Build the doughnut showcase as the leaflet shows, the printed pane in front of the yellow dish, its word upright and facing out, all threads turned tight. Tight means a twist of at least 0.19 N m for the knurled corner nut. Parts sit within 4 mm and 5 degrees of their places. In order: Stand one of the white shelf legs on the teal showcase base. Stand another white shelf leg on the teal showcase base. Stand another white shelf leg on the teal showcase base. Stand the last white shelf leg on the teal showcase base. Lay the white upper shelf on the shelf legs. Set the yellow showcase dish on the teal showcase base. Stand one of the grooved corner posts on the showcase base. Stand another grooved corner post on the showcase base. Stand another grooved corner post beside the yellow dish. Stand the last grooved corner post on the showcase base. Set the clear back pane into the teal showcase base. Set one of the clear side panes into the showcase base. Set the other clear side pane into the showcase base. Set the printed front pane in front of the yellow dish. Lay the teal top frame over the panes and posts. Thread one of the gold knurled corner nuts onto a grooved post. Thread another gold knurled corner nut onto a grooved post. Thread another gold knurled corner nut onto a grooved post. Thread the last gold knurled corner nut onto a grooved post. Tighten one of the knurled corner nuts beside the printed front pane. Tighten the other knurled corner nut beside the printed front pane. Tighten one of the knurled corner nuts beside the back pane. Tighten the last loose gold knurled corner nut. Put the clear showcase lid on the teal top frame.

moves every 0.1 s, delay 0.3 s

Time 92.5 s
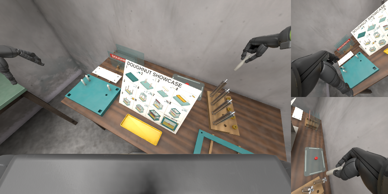C559 R603576344502600500469500595002t513527605i514547606m505538555r492535549l482534544e628544251 L397568318500600500458500409081t513510603i518411604m503410605r489410602l476412586e371556232 E500558

R429498488
R429498488500499502500
R429499488
R429499488
R429500488e476478543
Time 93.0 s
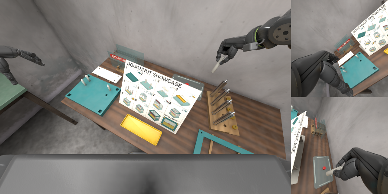C559 R574575340502600500469500595002t513528604i514547606m505538555r492535549l482534544e626541257 L397569318500600500458500409081t513510603i518411604m503410605r489410602l476412586e371557232 E500558

R429500488
R430500488
R430501488
R430501488e454479548
R430502488e448480547
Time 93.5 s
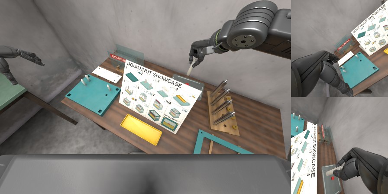C559 R545575336501600500469500595002t513528604i514547606m505538555r492535549l482534544e619533273 L397569318500600500458500409081t513510603i518411604m503410605r489410602l476412586e371556232 E500558

R430502488e442474542
R430503488e437473537
R431503488e433475532
R431504488e429473525
R431505488e427478520
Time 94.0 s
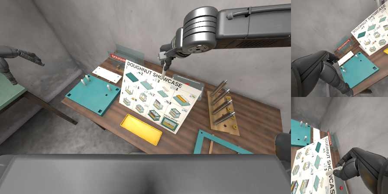C559 R516575331501600500469500595002t513528604i514547606m505538555r492535549l482534544e600524293 L397569318500600500458500409081t513510603i518411604m503410605r489410602l476412586e371557232 E500558

R432506488e427485516
R432507488
R432510489
R433514489
R444526491
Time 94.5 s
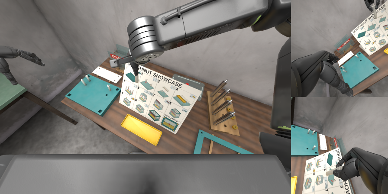C559 R487578327501600500469500595002t513528604i514547606m505538555r492535549l482534544e571514303 L397569318500600500458500409081t513510603i518411604m503410605r489410602l476412586e371557232 E500558

R464542493e460538513
R483557497e479559518
R496566499e495576520
R501570500e498581515
R502572499e501581509 Le500502500
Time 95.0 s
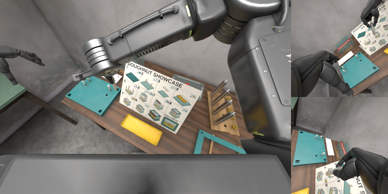C559 R464588323501600500469501595002t513528604i514547606m505538555r492535549l482534544e546519308 L398569318500600500458500409081t513510603i518411604m503410605r489410602l476412586e372556232 E500558

R502571499e501577502
R502570498e501575496
R503564499e502566492
R504553499e502552491
R504537500
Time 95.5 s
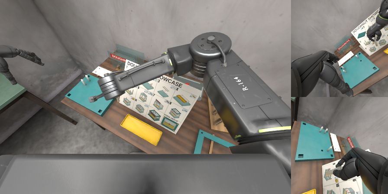C559 R463613323500600500469500595002t513528604i514547606m505538555r492535549l482534544e543549313 L398568317500600500458500409081t513510603i518411604m503410605r489410602l476412586e371557232 E500558

R504521500
hold
hold
hold
hold
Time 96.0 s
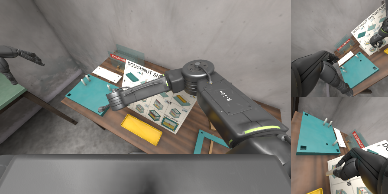C559 R463633323500600500469500595002t513528604i514547606m505538555r492535549l482534544e544569311 L398569317500600500458500409081t513510603i518411604m503410605r489410602l476412586e372557232 E500558

hold
hold
R502500499
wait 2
B500502499
B502509494
B504519488
B507530482
B509539477
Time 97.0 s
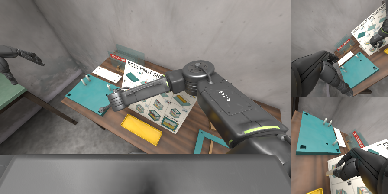C559 R464634323500600500469500595002t513528604i514547606m505538555r492535549l482534544e544569311 L398569318500600500458500409081t513510603i518411604m503410605r489410602l476412586e371557232 E500558

B511546473
Rt500508498 B512551469
B513555466
B514557465
B514557466
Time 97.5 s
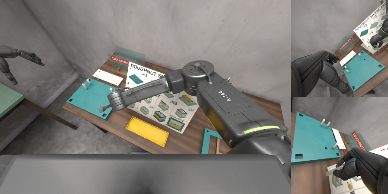C559 R463634324500600500469500595002t513528604i514547606m505538555r492535549l482534544e544569311 L397569318500600500458500409081t513510603i518411604m503410605r489410602l476412586e371557232 E500558

B513555467
B512551469
B510545473
B508537478
B506528483
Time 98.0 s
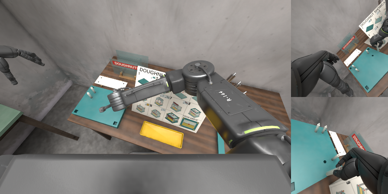C559 R464634323500600500469500595002t513527604i514547606m505538555r492535549l482534544e545569310 L398569318500600500458500409081t513510603i518411604m503410605r489410602l476412586e372557232 E500558

B504518489
hold
hold
hold
hold
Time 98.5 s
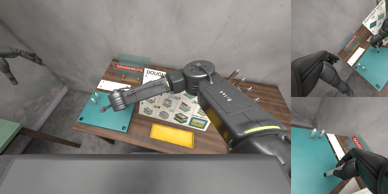C559 R465634323500600500469500595002t513527604i514547606m505538555r492535549l482534544e546569310 L398569317500600500458500409081t513510603i518411604m503410605r489410602l476412586e373557232 E500558

hold
hold
Rt502508498
hold
hold
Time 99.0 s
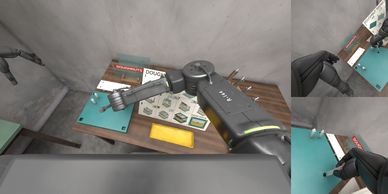C559 R464634323500600500469500595002t513527604i514547606m505538555r492535549l482534544e544569311 L398568318500600500458500409081t513510603i518411604m503410605r489410602l476412586e371557232 E500558

R502501499502500500500
R503504499504500500500
R503507499
R503508499
R502506499
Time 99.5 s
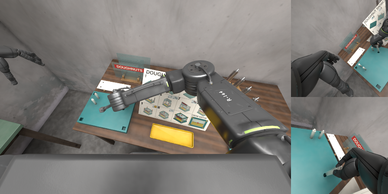C559 R464634323500600501469499595002t514527604i514547606m505538555r492535549l482534544e544569311 L398569318500600500458500409081t513510603i518411604m503410605r489410602l476412586e371557232 E500558

hold
hold
hold
hold
R501501499500500499500
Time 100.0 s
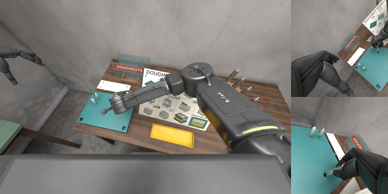C559 R464637323500600504469497595002t514527604i514547606m505538555r492535549l482534544e544571310 L398569318500600500458500409081t513510603i518411604m503410605r489410602l476412586e372557232 E500558

R501502500e499506498
R500504500499500498500e499511496
R500505500e499514495
R500505500499500498500e498513495
R500505500499501498500e498512495
R500505501499501498500e498512495
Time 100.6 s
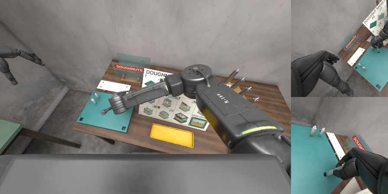C559 R464638324502600503468498595002t514527604i514547606m505538555r492535549l482534544e544572310 L398569318500600500458500409081t513510603i518411604m503410605r489410602l476412586e372557232 E500558

R500505500e498512495
R500505500499500499500e499512495
R500504499e500512495
R501504499e500512495
R501504499e501511495
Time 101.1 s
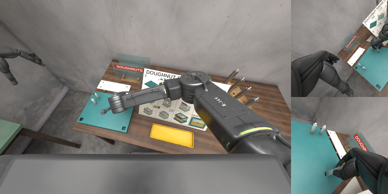C559 R464640324505600501469500595002t514527604i514547606m505538555r492535549l482534544e544578308 L398569318500600500458500409081t513510603i518411604m503410605r489410602l476412586e372557232 E500558

R501504499e500509496
R501504500
R501505499
R501506499
R501506499
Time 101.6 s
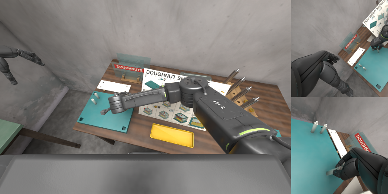C559 R464642324505600501469501595002t514527604i514547606m505538555r492535549l482534544e544582306 L398568318500600500458500409081t513510603i518411604m503410605r489410602l476412586e372557232 E500558

R501506499
R501506499
R501506499e499508495
R501506499e500509495
R501506499t500508498
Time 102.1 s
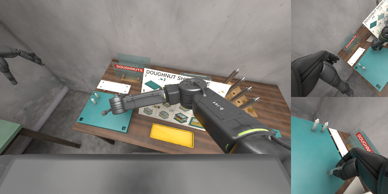C559 R464645324505600501469501595002t514527604i514547606m505538555r492535549l482534544e544584305 L398568318500600500458500409081t513510603i518411604m503410605r489410602l476412586e372557232 E500558

R501504499
R501502499
R501499499
hold
hold
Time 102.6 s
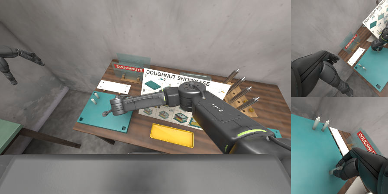C559 R464647324505600501469501595002t513527605i514547606m505538555r492535549l482534544e544586303 L398568318500600500458500409081t513510603i518411604m503410605r489410602l476412586e372557232 E500558

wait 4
Lt500502499i500498499
Lt500507497i500491496m500495498r500498499l500499500
Lt498514492i500486492m500487493r500492496l499495497
Lt499516489i500482488m500485490r500484490l499489491
Lt499513490i500486489m500485489r500483488l499486488
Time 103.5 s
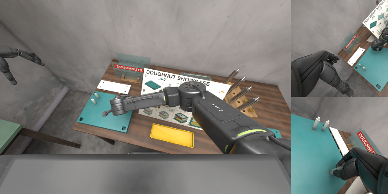C559 R464647324505600501469501595002t513527605i514547606m505538555r492535549l482534544e544586303 L398568318500600500458500409081t513512603i518411604m503410605r489410602l476412586e372557232 E500558

Lt500508493m500490492l498487487
Lt500504496i500495494m500494495r500493494
hold
Ri501492497 Lt501500500i500503502m500502501r500501501l501501501
Rt500503499i500496499 L506506503t501494505i500510507m500508506r500508506l502507507
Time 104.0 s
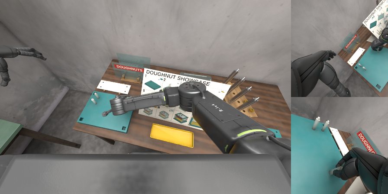C559 R464647324505600501469501595002t513527605i514547606m505538555r492535549l482534544e544586303 L398568318500600500458500409081t512530591i518392592m503391592r489391590l475398574e372557232 E500558

Rt500499500i500501500 L513515510500499501500t501490508i500513509m500512509r500512509
Ri500501500 L521528519501498501500t500489508i500511508m500512509r500512509l501505505
Rt500498500i500502500 L526537527501497500500i500504503m500505503r500505504l500503502
R501493499t500498500i500502500 L529544532501496500500t500495503i500503502m500504502r500504502
R501485499t500496500i500504500e500489506 L530547534501496500500t500499502i500502501m500501501
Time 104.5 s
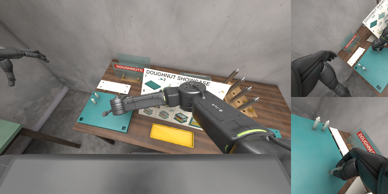C559 R464647324505600501469501595004t513526605i513548606m505538555r492535549l482534544e544586303 L399570319500600500458500409081t512526594i518398596m503396597r489396594l477404579e372556233 E500558

R501474499t500492500i499511500m500499503r500499502l500500501e499478511 L530549534502496500500t500497501i500508503m500505502
R501467499t500492500i499511500r500499504e499469515 L530549534502496499500t500504498i500501501m500501501
R501456499500499500500t499496500l500499504e498459517 L530549533502496499500t500499500i500499500
R501446499m500500502r500500503e498448519 L530550534502496499500t502500500e509489551
R501437499m500500502l500499503e498438518 L530550534502497500500t500497501
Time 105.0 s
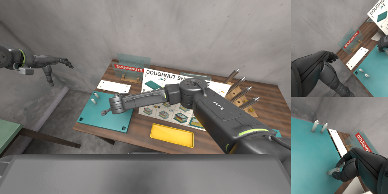C559 R464642324505600501469501595013t513520605i513555606m505537556r492535550l482534545e544584305 L411590333499600500463500407081t513517600i518408602m503405602r489404598l477407581e371549242 E500558

R502433499500499500500r500500502l501499502e499433515 L530551533502497500500
R513438503m500500502l500500501e509431511 L530550533502497500500
R529447510499498500500m500500502l500500501 L530550533502496499500
R545458516r500499501 L530550533502496499500
R556466520499498501500m500500502 L530551533502496500500
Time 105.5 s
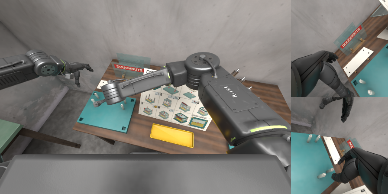C559 R464619324504600501468500595019t512518605i513561606m505536559r492534554l482532549e544563312 L422610347500600501468501405081t513516600i518405601m503405602r489404598l477407581e375544262 E500558

R561471520 L529552532502496500500
R564475519e567481489 L528553531502496500500
R564477516500499500500 L526553529502496500500
R565477514500499500500 L523553526503496500500
R566477512 L517548519
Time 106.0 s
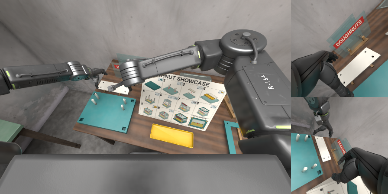C559 R482604331503600501466500594018t512518605i513561606m505536562r492534555l482533550e562547313 L433632361500600502473502404081t513516600i518405601m503405602r489404598l477407581e386550283 E500558

R567478510499498500500 L511540511502498500500e525530514
R568479508 L505527504e516519508
R568480505
R568480503500499500500
R567480500e551497452 L500501499
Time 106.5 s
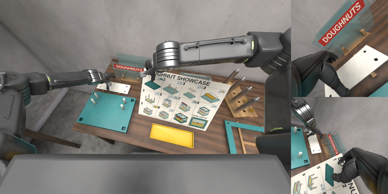C559 R508594336503600501464500593018t512518605i513561606m505536562r492533555l482533550e588540304 L440651370500600504477503403081t513516600i518405601m503405602r489404598l477407581e399564294 E500558

R568481498500499500500e547497448
R567481495500498500500
R567481492
R566481489
R566482487499499500500
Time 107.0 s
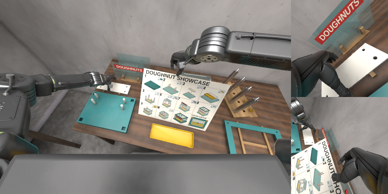C559 R536586338502600501462500593018t512518605i513561606m505536562r492533555l482533550e611539286 L440654370500600504477504403081t513516600i518405601m503405602r489404598l477407581e401567295 E500558

R565482484499499501500
R565482482
R565483479500499500500
R564483477500498500500
R563483475
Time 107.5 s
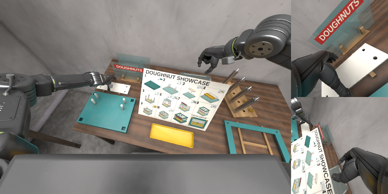C559 R562579333501600501460500592018t512518605i513561606m505536562r492533555l482533550e625542262 L440654370500600504477504403081t513516600i518405601m503405602r489404598l477407581e400567295 E500558

R561484473
R559484472499499500500
R551487474e498513468
R541489478499499500500
R527493485
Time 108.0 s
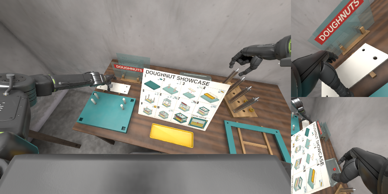C559 R588572324500600501459499591018t512518605i513561606m505536562r492533555l482533550e629548240 L440654370500600504477504403081t513516600i518405601m503405602r489404598l477407581e400567295 E500558

hold
hold
hold
hold
hold
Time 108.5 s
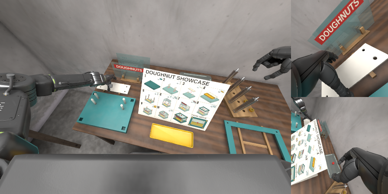C559 R602569318500600501458499591018t512518605i513561606m505536562r492533555l482533550e629552229 L440654370500600504477504403081t513516600i518405601m503405602r489404598l477407581e400567295 E500558

hold
R498499499 L499499499
L499498498
hold
hold
R499499498
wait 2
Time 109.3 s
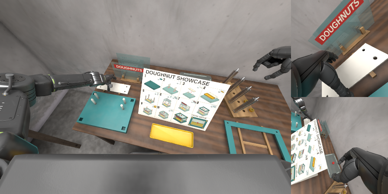C559 R602569317500600500458500591018t512518605i513561606m505536562r492533555l482533550e629552229 L440653370500600504477504403081t513516600i518405601m503405602r489404598l477407581e400567295 E500558

L500508501
R499499499 L500516503500499499500
L500522503
L500521502
L500515500
L500508499
hold
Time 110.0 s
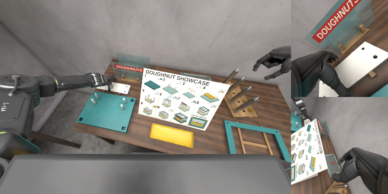C559 R601569317500600500458500591018t512518605i513561606m505536562r492533555l482533550e629552229 L440658371501600504478504403081t513516600i518405601m503405602r489404598l477407581e402569296 E500558

hold
hold
Lt500496503i500506504m500505503r500504503l500505504
hold
Lt500495503i500506503m500505503r500504503l500505504
Lt500493503i500504502m500506501r500506502l500504503
